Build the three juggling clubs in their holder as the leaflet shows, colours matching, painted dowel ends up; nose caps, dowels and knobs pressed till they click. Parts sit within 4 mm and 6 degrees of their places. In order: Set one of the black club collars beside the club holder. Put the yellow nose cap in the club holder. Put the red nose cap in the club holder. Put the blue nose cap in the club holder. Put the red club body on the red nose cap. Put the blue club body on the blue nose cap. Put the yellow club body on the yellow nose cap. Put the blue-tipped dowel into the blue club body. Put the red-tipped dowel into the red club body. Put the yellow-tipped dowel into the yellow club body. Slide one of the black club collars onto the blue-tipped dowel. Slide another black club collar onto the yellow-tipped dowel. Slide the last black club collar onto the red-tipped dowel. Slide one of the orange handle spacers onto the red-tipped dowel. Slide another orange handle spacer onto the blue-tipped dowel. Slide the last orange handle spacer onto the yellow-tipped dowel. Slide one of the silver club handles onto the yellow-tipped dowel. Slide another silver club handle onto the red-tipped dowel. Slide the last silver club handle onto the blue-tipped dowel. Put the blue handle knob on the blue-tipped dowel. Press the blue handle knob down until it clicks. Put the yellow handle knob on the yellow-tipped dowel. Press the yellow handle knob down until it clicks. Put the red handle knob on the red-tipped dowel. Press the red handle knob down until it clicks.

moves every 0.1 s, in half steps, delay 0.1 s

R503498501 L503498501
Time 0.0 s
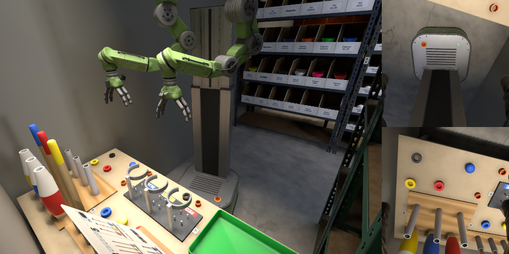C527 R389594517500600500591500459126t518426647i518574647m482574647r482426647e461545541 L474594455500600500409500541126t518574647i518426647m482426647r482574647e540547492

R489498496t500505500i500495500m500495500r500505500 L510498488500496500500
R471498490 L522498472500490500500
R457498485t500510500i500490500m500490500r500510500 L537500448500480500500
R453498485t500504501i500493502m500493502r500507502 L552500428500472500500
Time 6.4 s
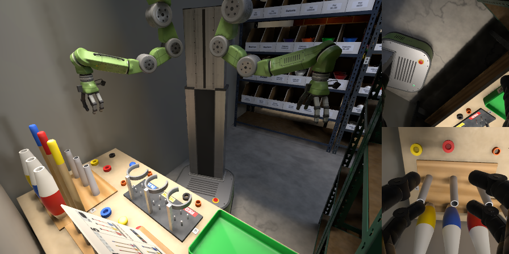C527 R367591482493600499576504435049t518467647i518532646m482532646r482468646e436543521 L629594446500600500500500400126t518574647i518426647m482426647r482574647e568547490

R492482437490550507500e489496477
R495480431488552508500e489494474 Le500498500
R499478425486556507500e490494471 Le500496500
R501476420484560508500e492490470
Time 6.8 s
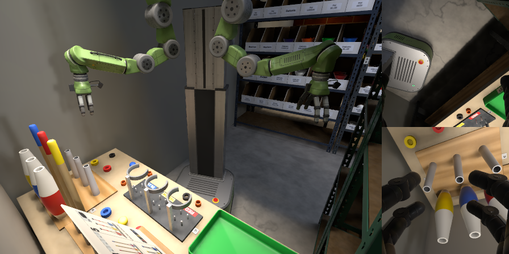C527 R365587466487599495544501410049t518467647i518532646m482532646r482468646e434541515 L629594446500600500500500400126t518574647i518426647m482426647r482574647e568547490

R505472415481562507500e495490467 Le500496500
R510470411478564504500e497490466
R515468408475566503500e498490463 Le500498500
R520464404472566502500e501490462 Le500496500
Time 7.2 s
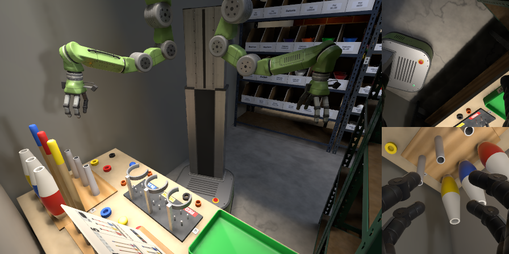C527 R367581446479597489497488401049t518467647i518532646m482532646r482468646e433539507 L629594446500600500500500400126t518574647i518426647m482426647r482574647e568546490

R525462401470566502500e503488461
R531460400466566499500e507486461
R537458402464566495500
R542454404463564492500
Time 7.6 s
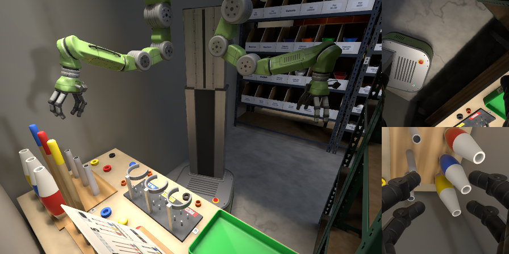C527 R373573424471593479451467420049t518467647i518532646m482532646r482468646e434535498 L629594446500600500500500400126t518574647i518426647m482426647r482574647e568546490

R549454405462562490500
R553454407461560488500
R556452410460558486500
R559452416461554484500
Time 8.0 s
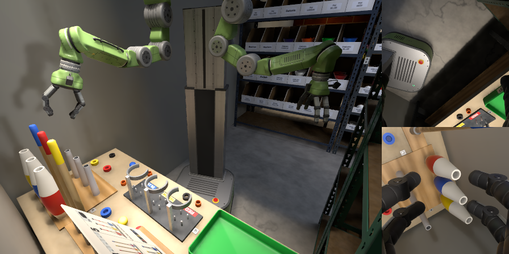C527 R384562402467588467419455462049t518467647i518532646m482532646r482468646e437530489 L629594446500600500500500400126t518574647i518426647m482426647r482574647e568546490

R562454423462550481500
R563454429462546481500
R561454434463544480500
R560456441467540478500
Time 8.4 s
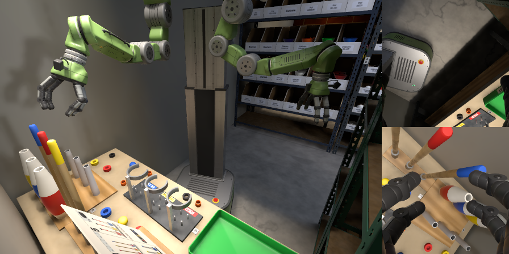C527 R398552385465583456407464506049t518467647i518532646m482532646r482468646e442525483 L629594446500600500500500400126t518574647i518426647m482426647r482574647e568546490

R559458447469536477500
R555462453472532478500
R550466460475526481500
R545470469478522482500
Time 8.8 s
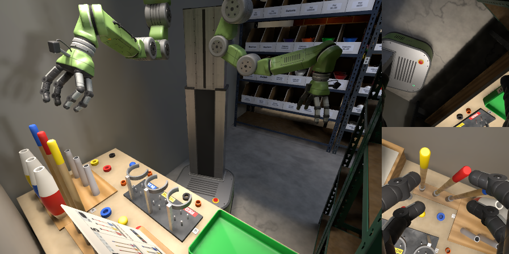C527 R410544374466578448408483535049t518467647i518532646m482532646r482468646e447521478 L629594446500600500500500400126t518574647i518426647m482426647r482574647e568546490

R540474473480520486500
R532478480483516488500
R524482486488510488500
R515486490491508491500
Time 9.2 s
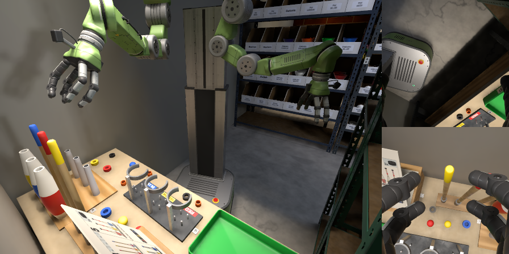C527 R418539368467575443412497547049t518467647i518532646m482532646r482468646e450519476 L629594446500600500500500400126t518574647i518426647m482426647r482574647e568546490

R509492496
hold
hold
hold
hold
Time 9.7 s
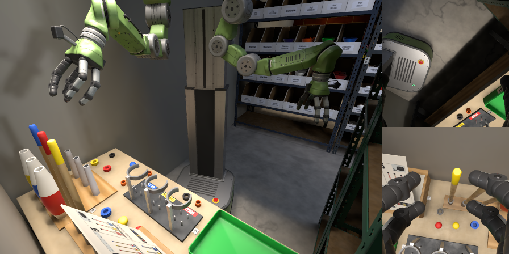C527 R420538367467574442413499549049t518467647i518532646m482532646r482468646e450519475 L629594446500600500500500400126t518574647i518426647m482426647r482574647e568546490

R498498505
R496498506
R496498506
hold
hold
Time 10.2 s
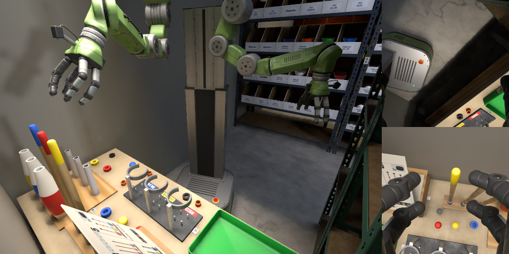C527 R419538368467574442413499549049t518467647i518532646m482532646r482468646e450519476 L629594446500600500500500400126t518574647i518426647m482426647r482574647e568546490

hold
R499500503 L499502503
R499506503e500508500 L499506503e500508500
R500514504e500516500 L499514503e500516500
R498522505e500524500 L498520501e500524500
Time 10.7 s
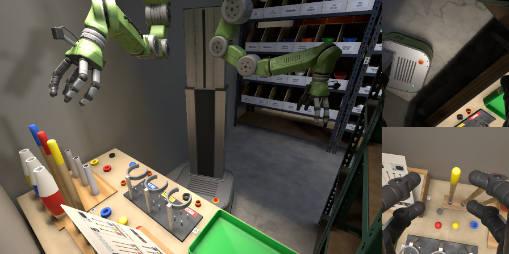C527 R419540368467574442413499549049t518467647i518532646m482532646r482468646e450521476 L629596446500600500500500400126t518574647i518426647m482426647r482574647e568548490

R497526504e499528498 L498526501e500528500
R498532501e499534498 L499532503e500534500
R499536503e499538498 L499538503e500540500
R499542503e500542500 L499542503e500544500
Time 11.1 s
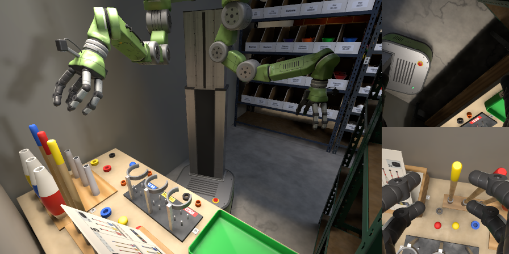C527 R419548368467574442413499549049t518467647i518532646m482532646r482468646e450528476 L629604446500600500500500400126t518574647i518426647m482426647r482574647e568555490

R499548503e500546500 L499548503e500546500
R497552504e501548502 L497552504e498548501
R497548504e500546500 L497548504e500546500
R499544503e500544500 L499544503e500546500
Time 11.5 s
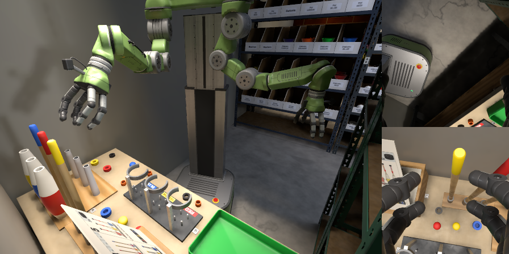C527 R419559368467575442413499549049t518467647i518532646m482532646r482468646e450538476 L629615446499600500500500400126t518574647i518426647m482426647r482574647e568565491

R499540503e499544498 L499540503e502544499
R499542503e500546500 L499542503e500544500
R499542503e500544500 L499542503e500544500
R499542503e500544500 L499542503e502544499
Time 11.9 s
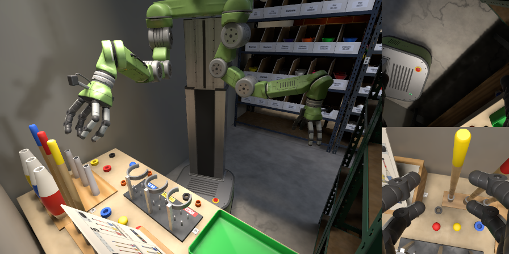C527 R419569368467574442413499549049t518467647i518532646m482532646r482468646e450548476 L629625446500600500500500400126t518574647i518426647m482426647r482574647e568575491

R499542503e500544500 L498542501e502544499
R499542503e500544500 L498542501e500544500
R497540504e500542500 L499540503e500544500
R497542504e500542500 L499542503e500544500
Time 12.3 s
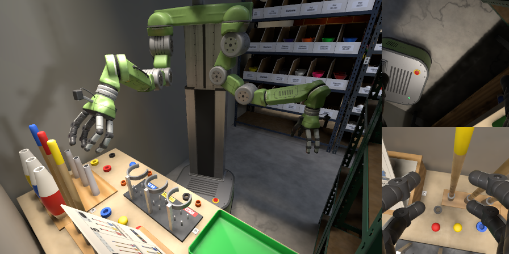C527 R419578368467574442413499549049t518467647i518532646m482532646r482468646e450558476 L629634446500600500500500400126t518574647i518426647m482426647r482574647e568585491

R499540503e500542500 L499540503e502542499
R499542503e500544500 L499540503e502542499
R499540503e500542500 L501540502e502542499
R499540503e500540500 L499540503e500542500
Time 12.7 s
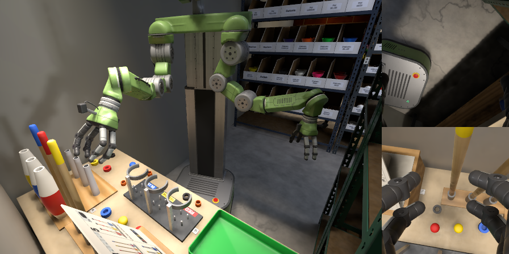C527 R419588368467574442413499549049t518467647i518532646m482532646r482468646e450567476 L629644446500600500500500400126t518574647i518426647m482426647r482574647e568594490

R499536503e499540498 L499538503e500540500
R499540503e500542500 L498540501e500542500
R499540503e500542500 L498540501e500542500
R499538503e500540500 L499538503e500540500
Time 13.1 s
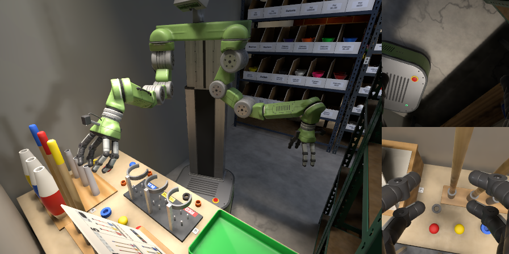C527 R419597368467574442413499549049t518467647i518532646m482532646r482468646e450576476 L629653446500600500500500400126t518574647i518426647m482426647r482574647e568603491

R499536503e500538500 L499536503e500538500
R499536503e500538500 L499536503e500538500
R499538503e500538500 L499536503e502538499
R499536503e500538500 L499534503e502538499
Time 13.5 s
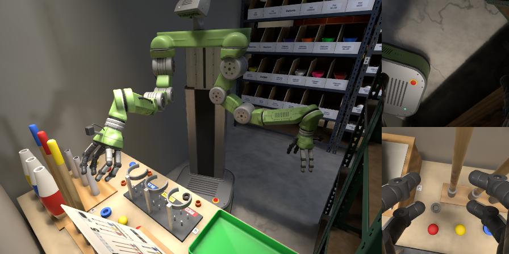C527 R419605368467574442413499549049t518467647i518532646m482532646r482468646e450584476 L629661446499600500500500400126t518574647i518426647m482426647r482574647e568612491

R499538503e500538500 L500536500e502540499
R499540503e500540500 L498540501e500540500
R499538503e500540500 L498538501e500538500
R497536504e499538498 L499536503e500538500
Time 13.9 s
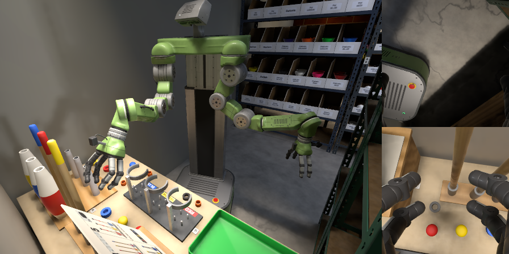C527 R419614368467574442413499549049t518467647i518532646m482532646r482468646e450593476 L629670446500600500500500400126t518574647i518426647m482426647r482574647e568620491

R497536504e499538498 L499536503e500538500
R499536503e499538498 L499536503e500538500
R499536503e499536498 L501536502e502538499
R499536503e500536500 L501536502e502538499
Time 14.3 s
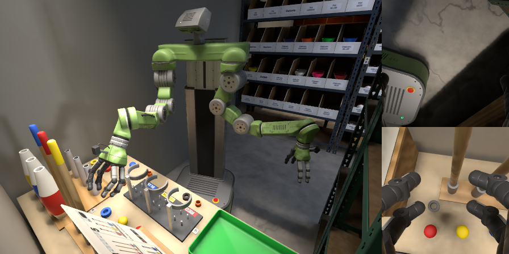C527 R419622368467574442413499549049t518467647i518532646m482532646r482468646e450601476 L629678446500600500500500400126t518574647i518426647m482426647r482574647e568628490

R499536503e500536500 L498536501e500538500
R498534501e499536498 L498534501e500536500
R498534501e499536498 L499532503e500536500
R499534503e500536500 L499534503e500536500
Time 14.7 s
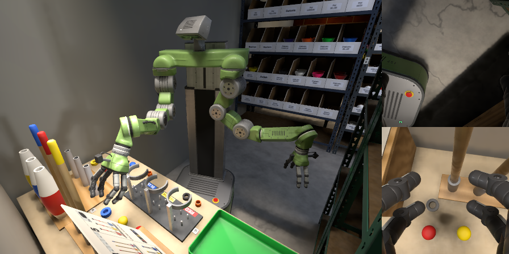C527 R419630368467574442413499549049t518467647i518532646m482532646r482468646e450609476 L629686446500600500500500400126t518574647i518426647m482426647r482574647e568636490

R499534503e500536500 L498534501e500536500
R499530503e499534498 L498530501e502534499
R499524503e499530498 L501524502e501532497
R499518503e500524496 L501518502e501524497
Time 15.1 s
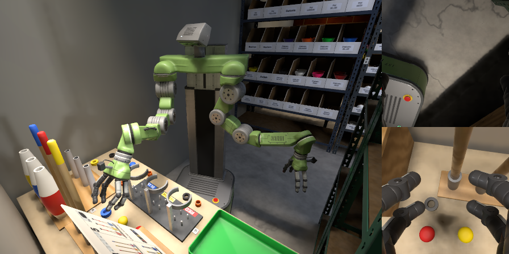C527 R419637368467574442413499549049t518467647i518532646m482532646r482468646e450617476 L629693446500600500500500400126t518574647i518426647m482426647r482574647e568644490

R499512503e499514498 L498510501e501516497
L498504501e502508499
hold
hold
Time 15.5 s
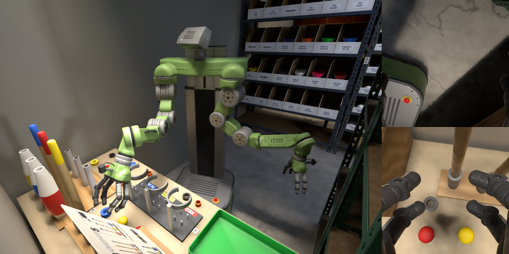C527 R419638368467574442413499549049t518467647i518532646m482532646r482468646e450619476 L629694446500600500500500400126t518574647i518426647m482426647r482574647e568646490

L499500503
R501508502e501510497 L499506503e499506498
R499522503e500522500 L499520503e500520500
R498538501e501532502 L498538501e500532500
R498542501e501536502 L500540500e500536500
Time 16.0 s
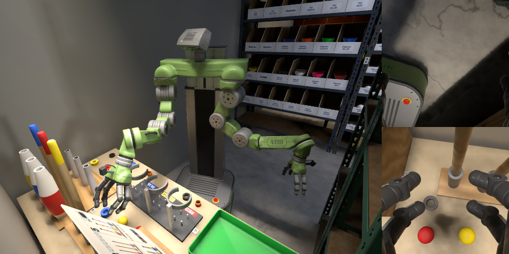C527 R419643368467575442413499549049t518467647i518532646m482532646r482468646e450623476 L629699446499600500500500400126t518574647i518426647m482426647r482574647e568650490

R499534503e500536500 L500534500e500534500
R499530503e500534500 L499532503e500534500
R499532503e500534500 L499534503e500534500
R499532503e500534500 L499532503e500534500
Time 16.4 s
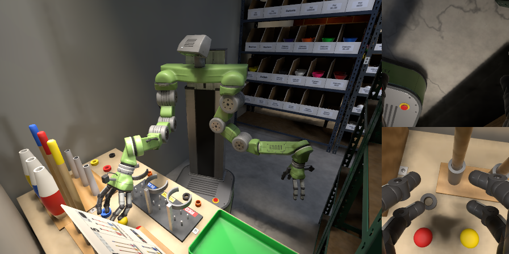C527 R419652368467574442413499549049t518467647i518532646m482532646r482468646e450630476 L629708446499600500500500400126t518574647i518426647m482426647r482574647e568658490

R499532503e500532500 L498530501e500534500
R498524501e499528498 L498524501e501530497
Re500518496 Le503518496
hold
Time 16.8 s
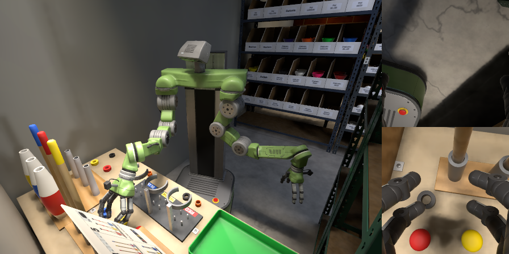C527 R419656368467574442413499549049t518467647i518532646m482532646r482468646e450636476 L629712446500600500500500400126t518574647i518426647m482426647r482574647e568664490

hold
hold
R501502502
R504508498501502497500
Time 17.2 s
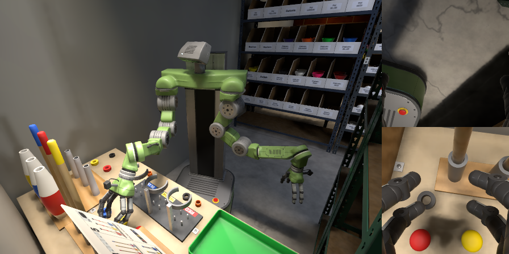C527 R419656368467574442413499549049t518467647i518532646m482532646r482468646e450636476 L629712446500600500500500400126t518574647i518426647m482426647r482574647e568664490

R509530487506504495500
R516550474510506493500
R522562467513510491500
R522564467513510491500
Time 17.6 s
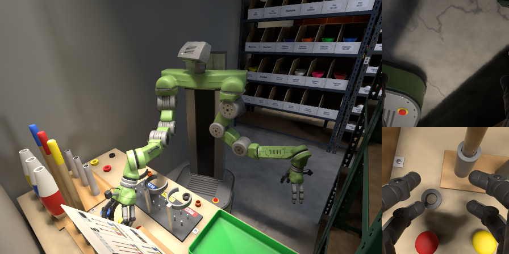C527 R422666363468580449415500553049t518467647i518532646m482532646r482468646e451633469 L629712446500600500500500400126t518574647i518426647m482426647r482574647e568664490

R518554473512506492500
R513540480507504492500
R507518492
hold
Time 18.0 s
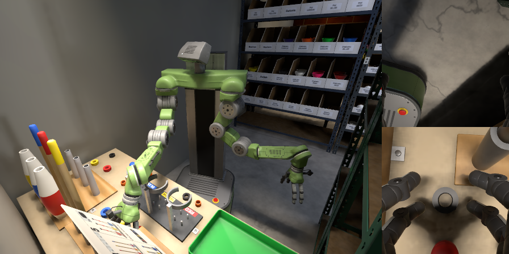C527 R426675358470585456417500556049t518467647i518532646m482532646r482468646e452628463 L629712446500600500500500400126t518574647i518426647m482426647r482574647e568664490

R499498503500500500500
hold
hold
hold
hold
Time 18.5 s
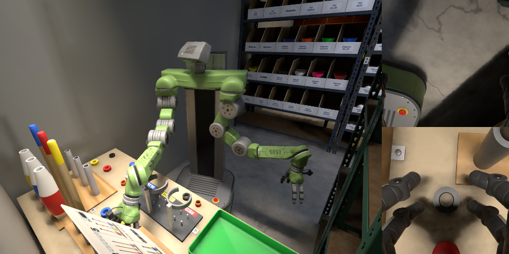C527 R426675358470585456417500556049t518467647i518532646m482532646r482468646e452628462 L629712446500600500500500400126t518574647i518426647m482426647r482574647e568664490

R500498500
hold
hold
R497520499t500501500
R494542496
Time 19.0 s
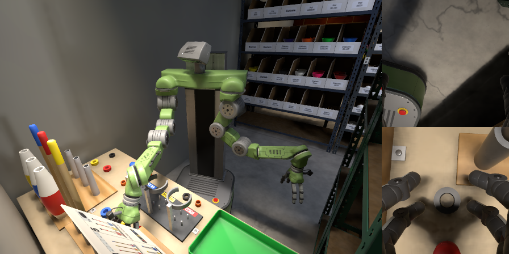C527 R426676358470585456417500556049t518467647i518532646m482532646r482468646e452628462 L629712446500600500500500400126t518574647i518426647m482426647r482574647e568664490

R494544496t500504499i500494499m500494499r500506499
R495528498t500503500i500497500m500497500r500503500
R497516499498500501500t500505500i500495500m500495500r500505500 L501498502
Ri500496501m500496501r500504501
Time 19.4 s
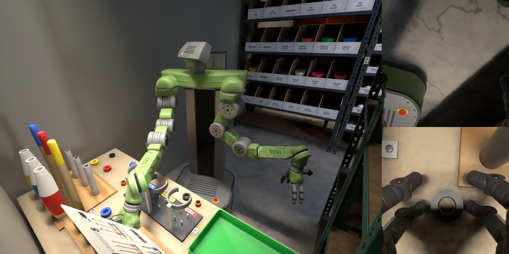C527 R425684357470585456417500556042t518471646i518529646m482529646r482471646e451631461 L629712446500600500500500400126t518574647i518426647m482426647r482574647e568664490

Rt500504500i500496500m500496500r500504500
R499500503t500504500i500495500m500495500r500505500
Rt500502500i500497499m500496499r500504499
Rt500504499i500493498m500491498r500509498
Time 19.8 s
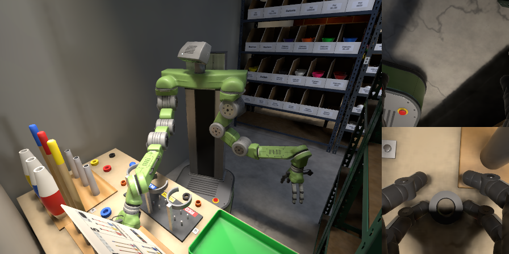C527 R425684357470585456417500556032t518476646i518524646m482526647r482474647e451631461 L629712446500600500500500400126t518574647i518426647m482426647r482574647e568664490

Ri500493498
Rt500505498i500492498m500489497r500511497
R499496503t500504499i500495499
R502478504
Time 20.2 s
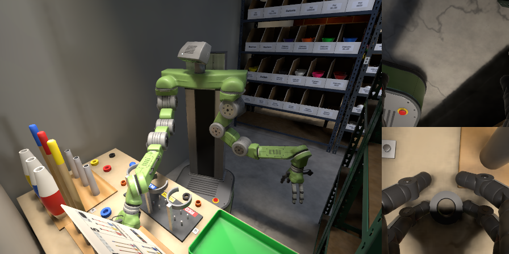C527 R425684357470585456417500556020t518480645i518516644m482526646r482475646e451631461 L629712446500600500500500400126t518574647i518426647m482426647r482574647e568664490

R504452507502498499500t500501500i500499500
R516432523502492499500t500496502i500508502m500496500r500502500
R531424541500486500500r500503500
R543424552500482500500m500495500
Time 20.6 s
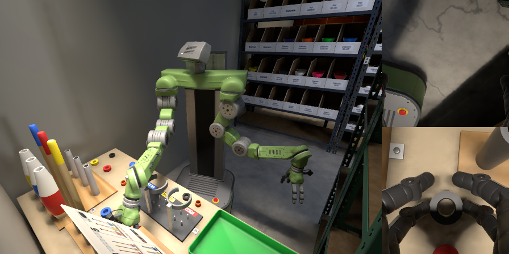C527 R427674360472585455415500553022t518480646i518518645m482526647r482475647e453630466 L629712446500600500500500400126t518574647i518426647m482426647r482574647e568664490

R549424554500482500500m500494500r500505500
R551426553502484499500m500493499
R552424552502486499500i500500501r500506499
R555422549502484499500m500493498r500507498
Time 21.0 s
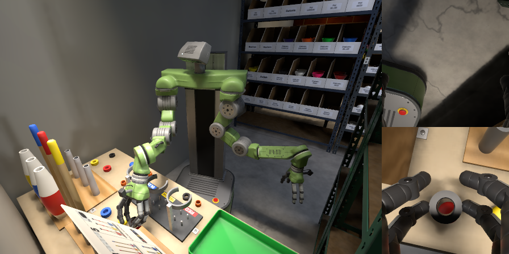C527 R438657371478584451409500542029t518478647i518523646m482525648r482474648e456629475 L629712446500600500500500400126t518574647i518426647m482426647r482574647e568664490

R557424548502480499500m500492498
R557424548502482499500r500508498
R557426548502488499500m500491498
R550434542502496499500m500491497r500509498e521478507
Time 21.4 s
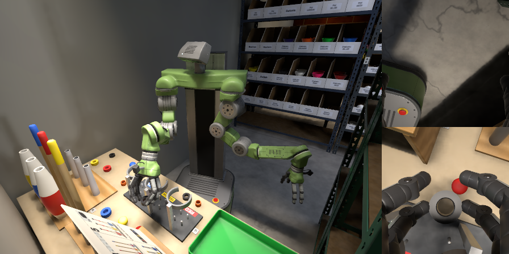C527 R450641381484584449405500530029t518478647i518523647m482525648r482474647e460625481 L629712446500600500500500400126t518574647i518426647m482426647r482574647e568664490

R542446535502502499500e520486499
R524468522m500490497r500510497e513490496
R508488507m500490497r500511497
hold
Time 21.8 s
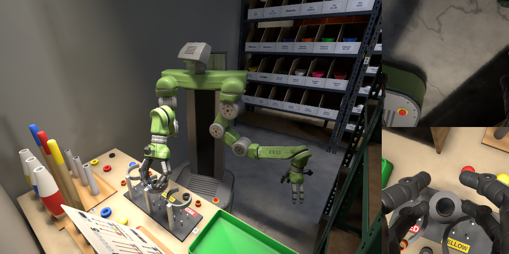C527 R458632387484585449405500530029t518478647i518522647m482525647r482475647e463623482 L629712446500600500500500400126t518574647i518426647m482426647r482574647e568664490

Rm500489497r500512497
B499500499
Rm500488496r500513496 B495503491
B487508475
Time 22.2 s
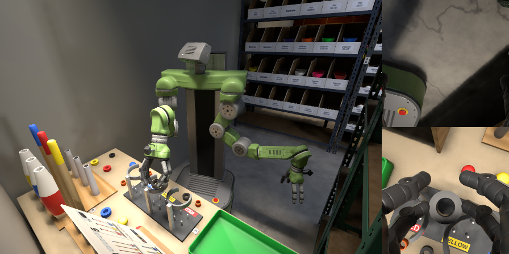C527 R458632387484585449405500530029t518478647i518522647m482525647r482475647e463623483 L629712446500600500499500400126t518574647i518426647m482426647r482574647e568664490

Rm500487496 B478513459
Rr500514496 B471517446
Rm500486496 B467520438
B465521435
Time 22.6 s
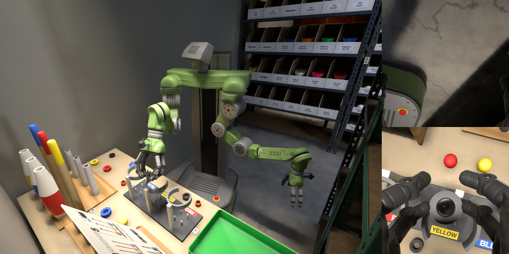C527 R447632404477585452410500543029t518478647i518522647m482525647r482475647e466623499 L625712439500600500486500401126t518574647i518426647m482426647r482574647e571664491

Rm500485496r500515496 B467520438
B471517446
Rr500515495 B478513458
Rm500484495r500516495 B486508474
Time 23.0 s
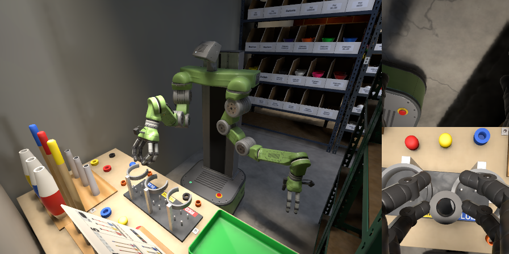C527 R438632427469585457419500558029t518478647i518522647m482525647r482475647e472623516 L619712430499600500469500405126t518574647i518426647m482426647r482574647e574664491

B495503490
Rm500483495r500516495
Rm500482495
Rr500517495
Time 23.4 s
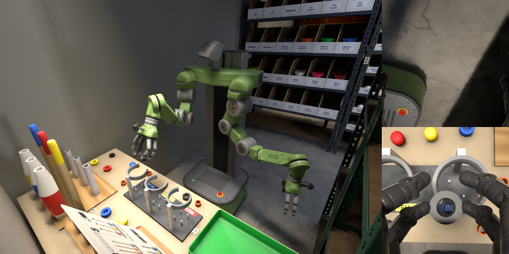C527 R436632431468585458421500561029t518478647i518522647m482525647r482476647e473623518 L617712428500600500466500406126t518574647i518426647m482426647r482574647e575664491

hold
Rm500481494
Rr500518495
Rm500480494
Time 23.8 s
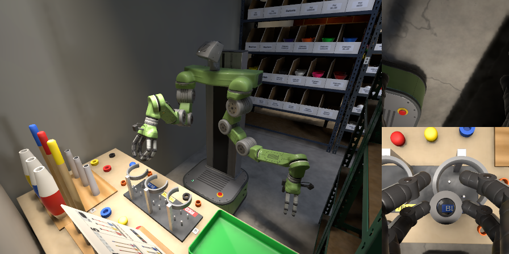C527 R436632431468585458420500561029t518478647i518522647m482525647r482476647e473623518 L617712428500600500466500406126t518574647i518426647m482426647r482574647e575664491

hold
Rr500519494
R501504506500498500500m500480494
R506520517500490500500m500479493r500520494e499528512 Le500498500
R516536528500482500500
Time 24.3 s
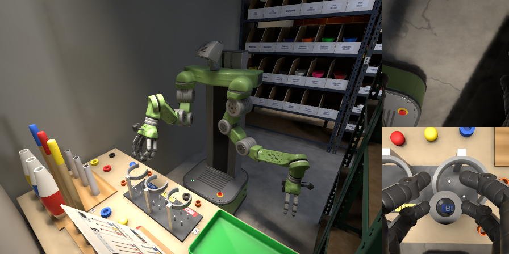C527 R436633431469585457420500559029t518478647i518522647m482524647r482475647e473626520 L617712428500600500466500406126t518574647i518426647m482426647r482574647e575664491

R535550534500476500500r500521493
R552558537500474500500
R557570534500480500500m500478493
R555580526r500522493
